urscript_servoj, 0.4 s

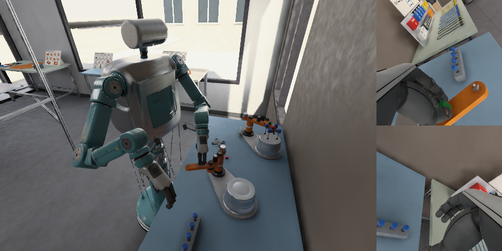R joints 14 43 3 117 33 -90 26, 450 -395 314, 0 0 -100, 98 -20 0, 59, tips 15 10 124, 21 84 125, 4 84 126. L joints 38 7 -59 95 28 -69 17, 410 -80 209, -3 -5 -100, -67 74 -1, 9, tips 15 -32 124, 21 -57 125, 4 -56 124. Torso joints 460. Base. Camera 761 -677 852, -49 70 -53, 83 56 -3
servoj([0.2495, 0.7549, 0.0514, 2.0481, 0.5816, -1.5725, 0.4525]) # right
rq_move(98) # right
set_thumb([0.015, 0.010, 0.124]) # right
set_index([0.021, 0.084, 0.125]) # right
set_middle([0.004, 0.084, 0.126]) # right
servoj([0.6606, 0.1288, -1.0282, 1.6659, 0.4887, -1.2119, 0.2976]) # left
rq_move(231) # left
set_thumb([0.015, -0.032, 0.124]) # left
set_index([0.021, -0.057, 0.125]) # left
set_middle([0.004, -0.056, 0.124]) # left
set_torso([0.460])
set_base([0.000, 0.000, 0.0000])

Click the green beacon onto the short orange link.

servoj([0.2521, 0.7546, 0.0496, 2.0437, 0.5816, -1.5711, 0.4509]) # right
set_thumb([0.015, 0.009, 0.124]) # right
set_index([0.021, 0.083, 0.125]) # right
servoj([0.6439, 0.1267, -1.0339, 1.6251, 0.4863, -1.1686, 0.2820]) # left
rq_move(255) # left
set_thumb([0.018, -0.053, 0.117]) # left
set_index([0.020, -0.042, 0.119]) # left
set_middle([0.005, -0.050, 0.122]) # left
